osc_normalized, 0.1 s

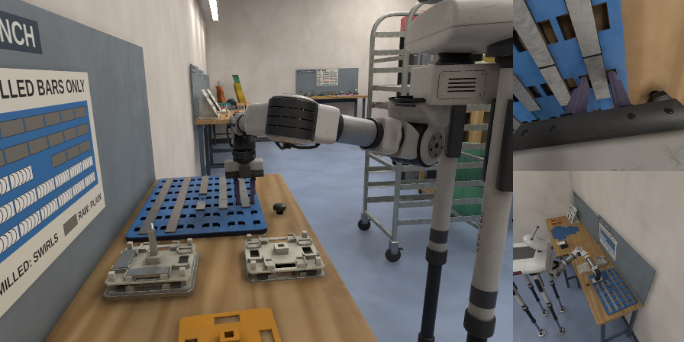R 683 -104 27, 0 0 -100, -96 -26 0, 32. Base. Camera 462 926 377, 17 -95 -24, -99 -17 -3

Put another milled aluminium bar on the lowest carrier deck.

[0.000, 0.000, -0.004, 0.000, 0.000, 0.000, 0.41, 0.000, 0.000, 0.000]
